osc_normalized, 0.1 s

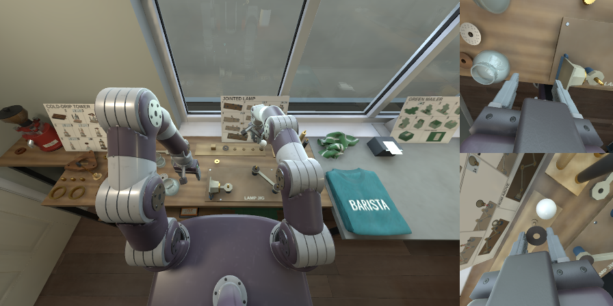R 620 -158 122, 11 -10 -99, -74 -67 -1, 40. L 356 188 152, -1 1 -100, -8 -100 -1, 68. Base. Head 0 54. Camera 17 1 821, 58 0 -81, 0 -100 0

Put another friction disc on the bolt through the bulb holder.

[-0.103, -0.088, 0.023, 0.001, -0.002, 0.079, 0.37, 0.000, 0.000, 0.000, 0.000, 0.000, 0.000, -0.45, 0.000, 0.000, 0.000, 0.000, 0.000]
